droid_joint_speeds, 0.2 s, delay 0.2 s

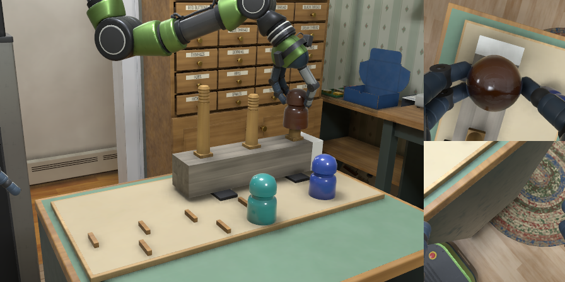R joints -11 4 91 48 -98 39, 515 -7 83, 39 43 -81, 80 -60 7, 126, tips 0 -75 146, 12 74 147, -12 74 147. L joints 44 21 90 8 -69 139, 494 662 193, -8 33 -94, 98 19 -2, 45, tips 0 32 145, 12 -31 146, -12 -30 146. Torso joints 770. Base. Camera 1310 -27 433, -83 47 -32, 49 87 2

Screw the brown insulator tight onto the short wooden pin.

[0.00, 0.01, -0.01, 0.00, 0.00, 0.00, 0.00, 0.000, 0.000, 0.000, 0.000, 0.000, 0.000, 0.000, 0.000, 0.000, 0.28, 0.48, -0.76, 0.67, -1.35, -1.97, 0.77, 0.000, 0.000, 0.000, 0.000, 0.000, 0.000, 0.000, 0.000, 0.000, 0.000, 0.000, 0.000, 0.00]
